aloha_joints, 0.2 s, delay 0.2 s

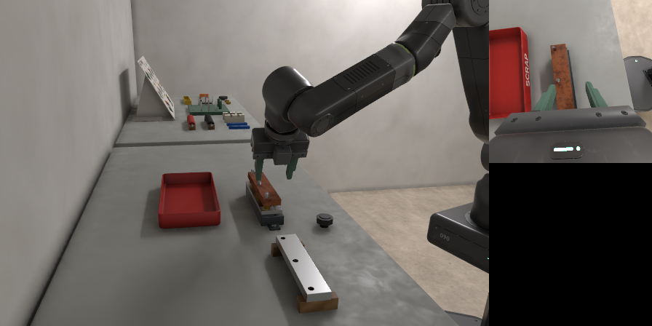R joints 5 47 68 -29 77 -65, 609 -213 96, -19 -46 -87, -93 36 2, 58. Torso joints 346. Base. Camera 1056 480 391, -45 -84 -31, -88 47 2
[0.090, 0.813, 1.191, -0.509, 1.337, -1.131, 0.53, 0.346, 0.000, 0.000, 0.000]

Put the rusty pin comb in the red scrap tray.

[0.143, 0.856, 1.191, -0.500, 1.223, -1.204, 0.53, 0.346, 0.000, 0.000, 0.000]
